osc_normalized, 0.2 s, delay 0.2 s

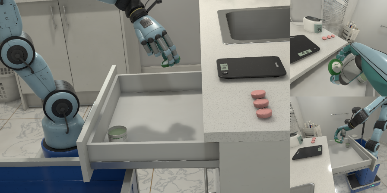R 260 -409 215, -1 -35 -94, -92 -36 15, 67, tips 18 12 148, 29 97 149, 8 97 149, -12 49 71, -25 48 64. Camera -1082 -517 724, 89 14 -43, 11 -99 -9

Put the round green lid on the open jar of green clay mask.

[-0.206, 0.204, -0.006, 0.007, 0.006, -0.121, 0.09, 0.000, 0.000, 0.000, 0.000, 0.000, 0.000, 0.000, 0.000, 0.000, 0.000, 0.000, 0.000, 0.000, 0.000, 0.000]
